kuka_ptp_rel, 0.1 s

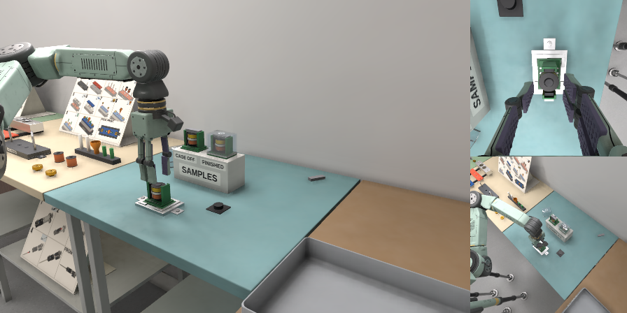R joints -53 108 77 128 68 89 12, 569 -96 91, 0 0 -100, -100 0 0, 44. Torso joints 614. Base. Camera 33 -707 397, 77 55 -32, 58 -81 0

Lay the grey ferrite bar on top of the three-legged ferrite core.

PTP_REL {A1 -0.03, A2 0.12, A3 -0.26, A4 -0.15, A5 -0.25, A6 0.17, A7 0.09}
